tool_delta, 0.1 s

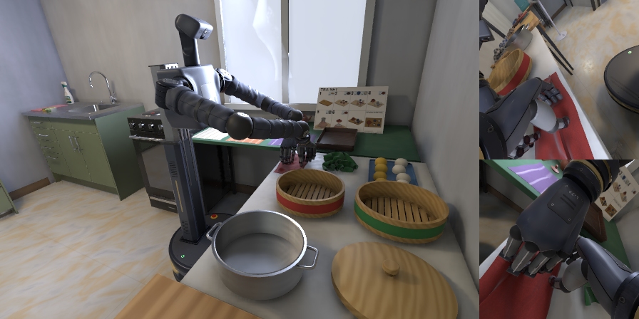R 269 503 1086, 0 100 0, 49 0 87, 40, tips 15 19 124, 21 75 126, 4 75 125, -12 76 122, -27 77 110. L 194 505 1130, 0 100 0, 48 0 88, 40, tips 15 -19 124, 21 -74 125, 4 -75 125, -13 -75 122, -27 -77 109. Base. Camera 521, -3 39 92, 100 8 0

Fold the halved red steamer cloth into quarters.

R500500501500500500491t500508499i500494499m500498499r500493500l500493500 L500500503500500500492t500493499i500503500m500502500r500506500l500506500 B500500500
